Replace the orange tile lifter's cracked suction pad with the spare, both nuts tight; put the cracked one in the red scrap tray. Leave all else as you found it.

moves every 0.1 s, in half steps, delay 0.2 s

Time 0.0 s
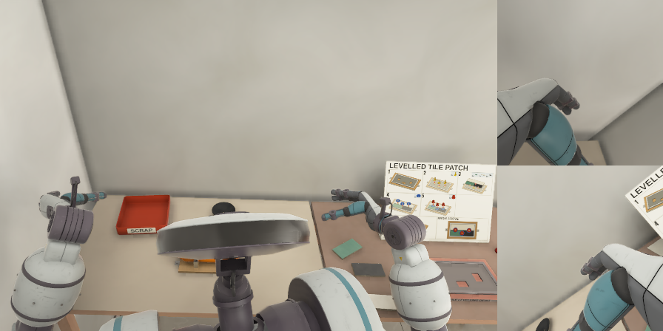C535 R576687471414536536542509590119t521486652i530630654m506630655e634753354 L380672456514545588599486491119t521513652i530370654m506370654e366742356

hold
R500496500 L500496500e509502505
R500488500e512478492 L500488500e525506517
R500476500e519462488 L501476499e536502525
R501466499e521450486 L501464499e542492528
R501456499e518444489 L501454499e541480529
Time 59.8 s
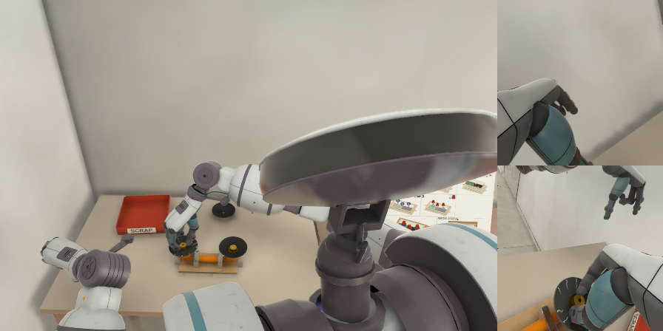C535 R452717455499600501422500438007t522538653i524577654m509555583e577671439 L384695412466586537587544478072t521505653i522379654m508446593e424716284

Rt500510497
hold
R499500499500502500500t500506498i501496499
R497498500500504500500t500501500i500499500m500500501
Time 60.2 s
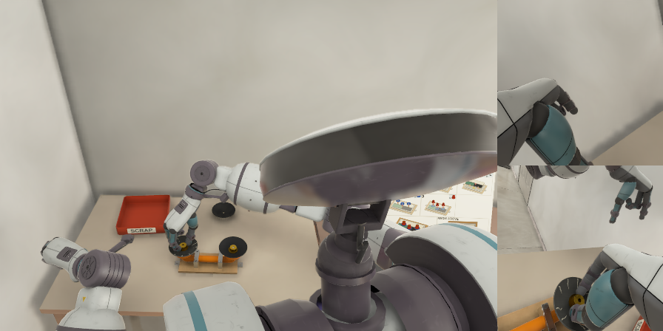C535 R452717455500600500424500435007t522539653i524577654m509556579e576671439 L384695412466586537587544478072t521505653i522379654m508446593e424716284

R497498500500510500500t500500501i500501500
R499500499500522500500t500499500
R500502497500536500500i500501500
R501502499500550500500t500500499i500502500
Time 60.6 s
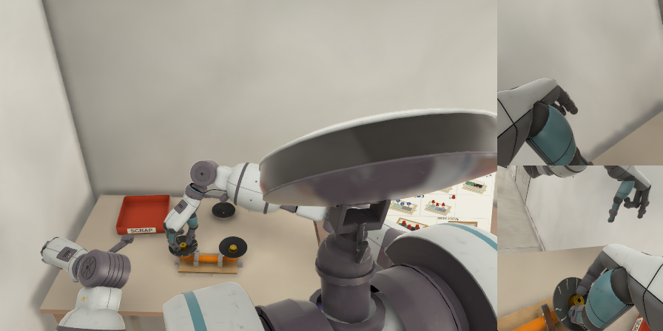C535 R452716455500600500421500439010t522537654i524578654m509556580e578671439 L384695412466586537587544478072t521505653i522379654m508446593e424716284

R501500499500564500500t500499499
R501500499501576501500t500499500e550528484
R501500499501582501500
R501500499501584501500
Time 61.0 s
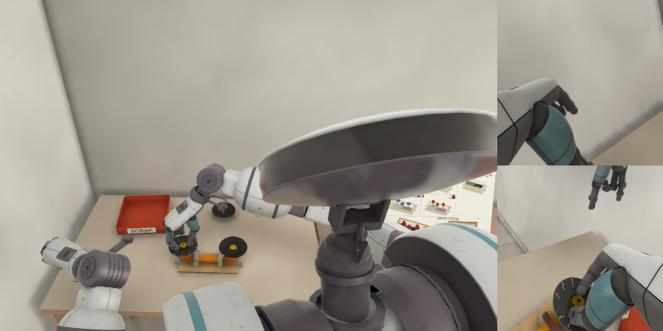C535 R452717455500600500404500474012t522535653i524580654m509556580e587675437 L384695412466586537587544477072t521505653i522379654m508446593e424716284

R503500500501586501500t500499500i500501500m500499504
R501500499503590500500i499502500m500498508
R501500499503594500500t499499500m499499509
R500500497503596500500m499500507
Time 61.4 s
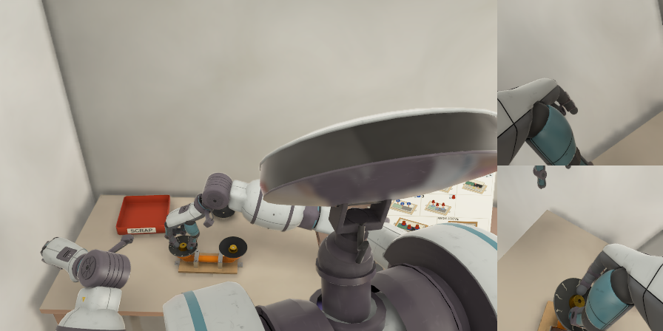C535 R453717455500600499406500533013t522534653i524581654m509555582e590682433 L384695412466586537587544477072t521505653i522379654m508446593e424716284

R500500500504594498500m500500503
R500500500503584497500m500500503
R501500499503568497500e438522476
R501500499503554497500
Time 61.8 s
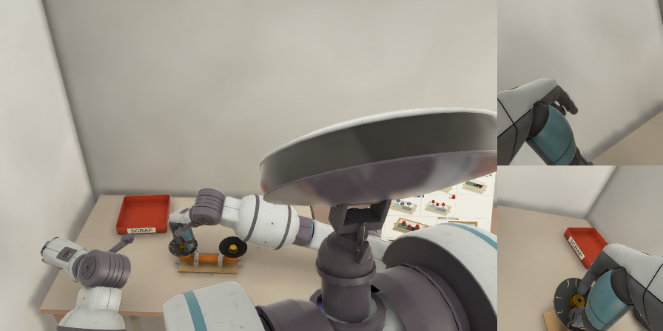C535 R453716454499600499446500584014t521534653i523582654m509554590e580692425 L384695412466586537587544478072t521505653i522379654m508446593e424716284

R500500500503540497500
R500502500503526497500
hold
hold
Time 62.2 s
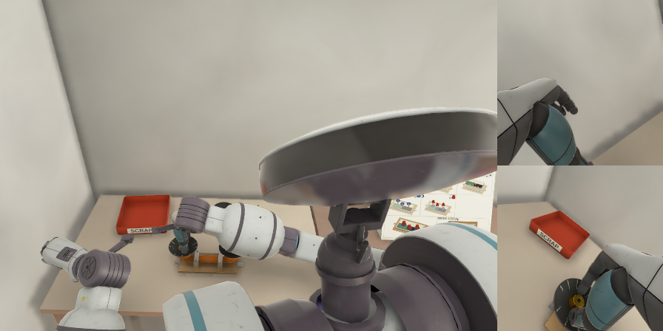C535 R453717454499600500479500598014t521534653i523582654m509554592e572695422 L384695412466586537587544478072t521505653i522379654m508446593e424716284

R503500500499500499500m500500501
hold
R500500500
R500502500t500503500i500499501
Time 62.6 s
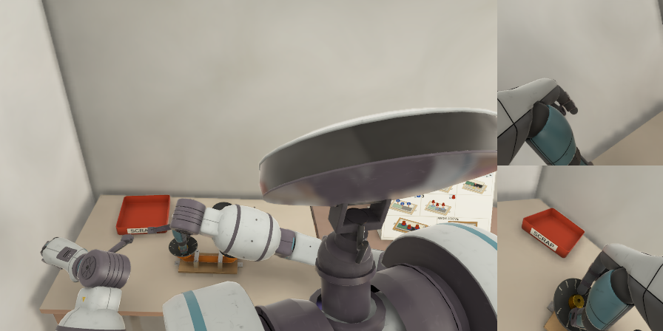C535 R453716454499600500482500598014t521534653i523582654m509554593e571695422 L384695412466586537587544478072t521505653i522379654m508446593e424716284

R500504500500496500500t500505500i500497501
R500504500500488500500i500496500
R500502500500476500500t500504500i501494500
R499500501500464500500t500499500i500498500e536486520
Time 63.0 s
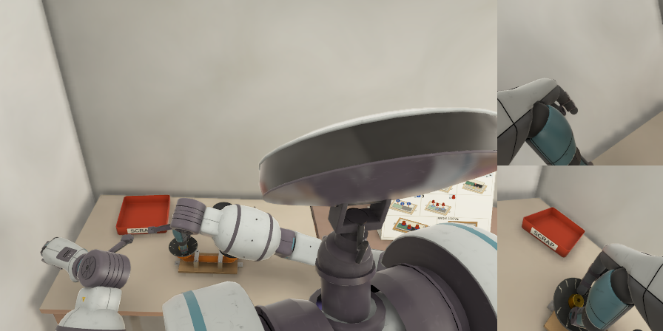C535 R453717454500600500480500598010t521537653i523581655m509554593e572695422 L384695412466586537587544478072t521505653i522379654m508446593e424716284

R499502501500448500500t501504499i501495499m500500499
R499502501499432501500t501505498i501494498m500500496
R500502500497414500500t500507498i501493498e569464531
R500502500497404500500m500500496
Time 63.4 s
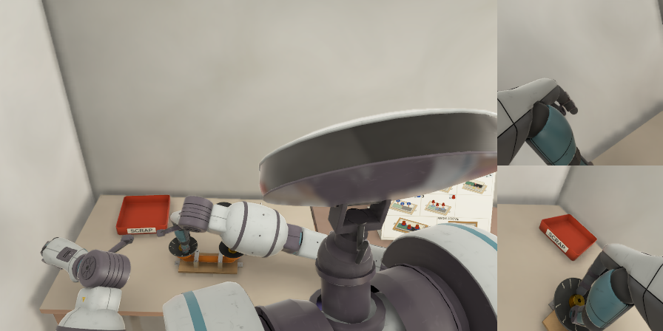C535 R453717455500600501452499588008t522538653i523578655m509554593e581691426 L384695412466586537587544477072t521505653i522379654m508446593e424716284

R500502500496402502500m500500496
R500502503496406502500t498507499m500500496
R499502501496408502500i501492498m500500496
R499502501496412502500t497508498i501492498m500500496
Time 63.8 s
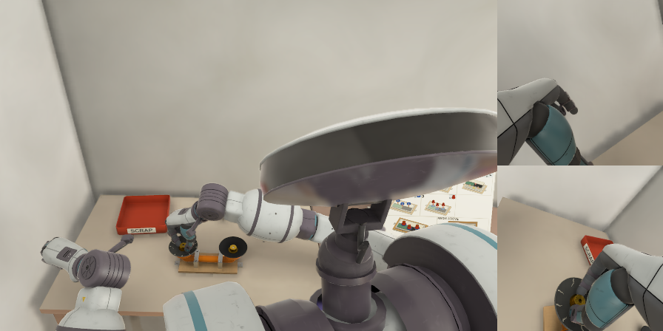C535 R453717454501600501408500539007t523539653i523578655m509554587e590681433 L384695412466586537587544477072t521505653i522379654m508446593e424716284

R499500504496414502500t496509497i502491498
R499500504496414502500t495510497m500500497
R497500506496422502500
R496500504497436500500i501491497m500501497
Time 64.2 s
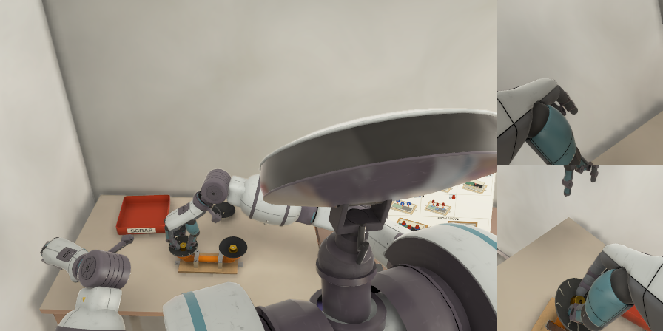C535 R453717454500600501402500478006t525539653i524576655m509554583e586674438 L384695412466586537587544478072t521505653i522379654m508446593e424716284

R494500503499452499500
R496500502499464499500
R497498500499478499500
hold
